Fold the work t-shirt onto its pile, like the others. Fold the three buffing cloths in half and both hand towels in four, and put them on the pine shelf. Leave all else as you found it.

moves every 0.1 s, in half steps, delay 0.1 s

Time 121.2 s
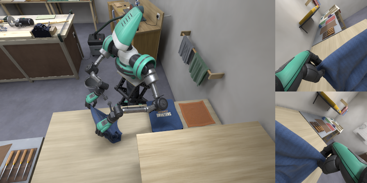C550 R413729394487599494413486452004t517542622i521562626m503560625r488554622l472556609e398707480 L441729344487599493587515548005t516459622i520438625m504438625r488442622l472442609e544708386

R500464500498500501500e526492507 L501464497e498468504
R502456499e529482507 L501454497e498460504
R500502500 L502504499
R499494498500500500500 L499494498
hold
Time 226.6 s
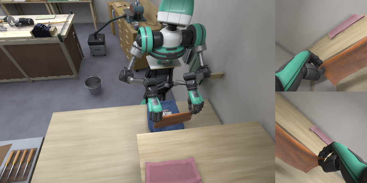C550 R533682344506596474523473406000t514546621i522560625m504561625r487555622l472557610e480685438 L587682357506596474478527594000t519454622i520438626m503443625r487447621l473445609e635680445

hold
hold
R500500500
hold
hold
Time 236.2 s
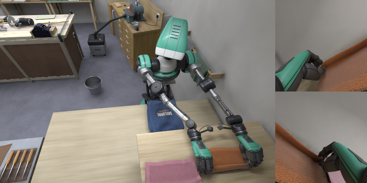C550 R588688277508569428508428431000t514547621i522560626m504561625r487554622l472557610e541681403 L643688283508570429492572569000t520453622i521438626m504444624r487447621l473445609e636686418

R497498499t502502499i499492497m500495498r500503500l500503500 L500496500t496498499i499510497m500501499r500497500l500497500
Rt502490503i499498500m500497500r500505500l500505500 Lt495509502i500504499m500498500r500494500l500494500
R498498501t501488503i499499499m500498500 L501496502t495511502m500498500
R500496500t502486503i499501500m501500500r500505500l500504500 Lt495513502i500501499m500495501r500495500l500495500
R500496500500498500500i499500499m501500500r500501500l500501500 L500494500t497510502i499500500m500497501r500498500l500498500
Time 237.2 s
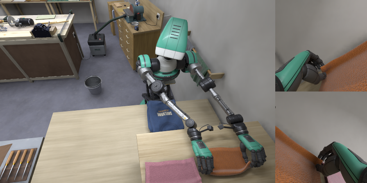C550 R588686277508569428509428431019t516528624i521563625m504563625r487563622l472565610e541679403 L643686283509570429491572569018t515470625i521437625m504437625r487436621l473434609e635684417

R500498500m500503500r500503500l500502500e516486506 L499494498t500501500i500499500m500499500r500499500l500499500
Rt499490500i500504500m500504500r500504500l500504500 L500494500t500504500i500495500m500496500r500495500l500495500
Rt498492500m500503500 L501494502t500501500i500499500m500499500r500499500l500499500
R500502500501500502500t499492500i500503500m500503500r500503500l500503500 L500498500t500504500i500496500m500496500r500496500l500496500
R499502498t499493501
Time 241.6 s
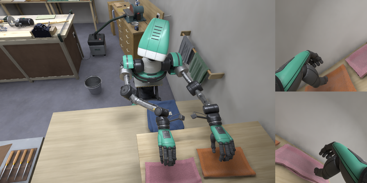C550 R542673286504578438505437422045t515517625i521577625m504577626r487577622l473579610e488684396 L598673289504578437496563578044t514483625i521423625m504423626r487423621l472421609e612689413

hold
L493498500500500500500
hold
hold
hold
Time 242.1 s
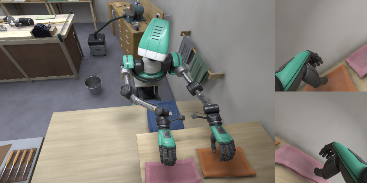C550 R541673286504578438504437422045t515517625i521577625m504577626r487577622l473579610e488684396 L598673289504578437495563578044t514483625i521423625m504423626r487423621l472421609e612689413

hold
R506498520503500501500 L504498521503500501500
R511498543506498501500t500498500i500502500m500501500r500502500l500502500 L508498545504498499500t501502500i500499500m500499500r500499500l500499500
R519498569507496500500 L514500569507498500500t501504500i500496500m500496500r500496500l500496500
R523500586510496501500m500502500 L519500588511496502500t500502500i500499500m500499500r500499500l500499500
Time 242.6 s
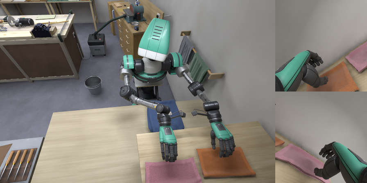C550 R544673292504580440506439421046t515516625i521577625m504578626r487578622l473580610e486686396 L600673296505579439495561579046t515484625i521423625m504423626r487422621l472420609e616692414

R517500592513496501500t500498500i500502500r500501500l500502500 L523500597514496503500t500505500i500495500m500495500r500495500l500495500
R510500592516496502500t500498500m500502500r500502500 L521502598516496502500t500502500i500498500m500498500r500498500l500498500
R503500592516496502500t500498500i500502500m500502500l500502500e474510500 L520502597517496501500t500506500i500494500m500494500r500494500l501496500
R499502589516496502500t500498500i500502500r500502500l500502500e472508501 L522502596517496501500t500502500i500498500m500498500r500498500l500499500
R494504590516496502500t500498500i500502500m500502500r500502500l500502499e478508503 L522504596517496501500t500507500i500494500m500494500r500494500l501496500e547506539
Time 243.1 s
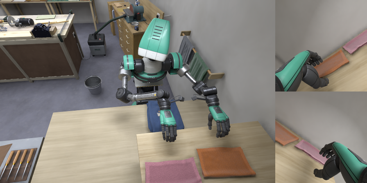C550 R546674317505586449509448415051t515514625i521580625m504580626r487581622l473583610e478692395 L606673322506586449490552585058t515490625i521417625m504417626r487416621l473414610e630700423

R490504588517494501500t500498500 L522508596517498501500t500502500i500498500m500498500r500498500l500497500e545504540
R481514584518496502500i500501500l500501500 L519518595517500501500t500507500i500493500m500493500r500493500l500493498e543510544
R471528579517498503500 L517532592518502502500t500503500i500497500m500497500r500497500l500497499
R457538569516500502500 L516546583517502503500t500508500i500492500m501492500r500492500l500493497
R447552558516500502500 L514560572516504502500t500504500i500497500m501497500r500497500l500497499
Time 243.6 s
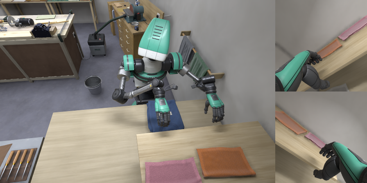C550 R541678340506592460513460409055t515512625i521582625m504582626r487582622l473585609e471697397 L612679347505592461489540591071t515496625i521410626m504410626r487409621l473408608e642704435

R445564543517500503500 L515574555517504501500t500508500i500492500m500492500r500492500l499493497
R449572528517500503500 L518584538517504501500t500504500i500496500m500496500r500496500l499495498
R460576512514500503500 L521592517516506502500t500506500i500494500m500493500r500494500l500494497
R468576499511500502500 L520596501513506501500r500496500l500497498
R475574495508500502500e463532524 L520596494512504500500t500503499i500497499m500496499r500496500l500497498
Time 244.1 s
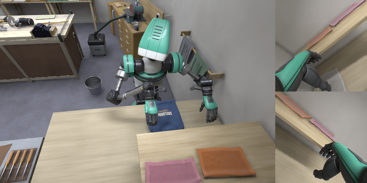C550 R528697348504596472513472405055t515512625i521582625m504582626r487582622l473585609e458709402 L616701358502596473492527596091t515506625i521400626m504401626r487400622l472401605e649712451

R480572499506500501500 L519594497510502501500t501503499i500498499m500497499r500497500l499497498
R484572501506500501500 L518596495510504501500l499496498
R482572498507500500500 L517596489510504501500i500498500r500498500
R478574495507500500500 L517598486510504501500t500502500m500498500l499496498
R474574493506500501500 L518596483509504499500i500499500
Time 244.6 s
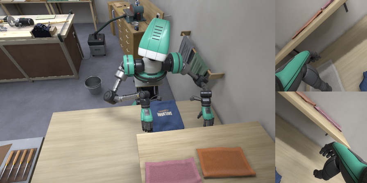C550 R522717347503598479514478403055t515512625i521582625m504582626r487582622l473585609e450718409 L621728357501598483495517598096t515510624i522396625m504397625r487396622l472399604e650719460

R472572490506500501500 L521592477507502500500l500498499
R470570484506500501500 L524588467507500500500
R469566475506500501500e475508524 L525584457506502501500
R469562470 L523578451504502499500
R474550474503502501500 L519562456504500499500
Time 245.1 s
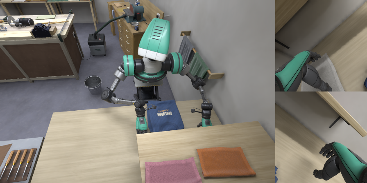C550 R514737342502599484514483402055t515512625i521582625m504582626r487582622l473585609e442723417 L627753349500600490498510599096t515511623i522396625m504395625r487396622l472397603e646725459

R482536483503500501500 L514540467
R490516492 L508518483500500500500
R496506498 L502504496
R500500500
hold
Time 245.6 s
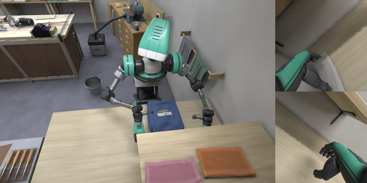C550 R511743339502599485514485402055t515512625i521582625m504582626r487582622l473585609e440724419 L630761343500600492498508600096t515511623i522396625m504395625r487396622l472397603e642727454

hold
hold
hold
R503498501 L503498501
hold
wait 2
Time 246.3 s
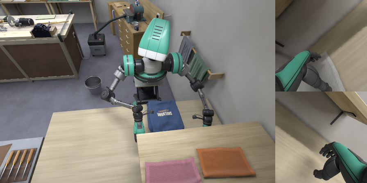C550 R511743339502599485514485402055t515512625i521582625m504582626r487582622l473585609e441724419 L630761343500600492498508600096t515511623i522396625m504395625r487396622l472397603e642727454

L501508494502500499500
L501520487
L502532482504500499500
L505540478504500499500
L506546480504500499500
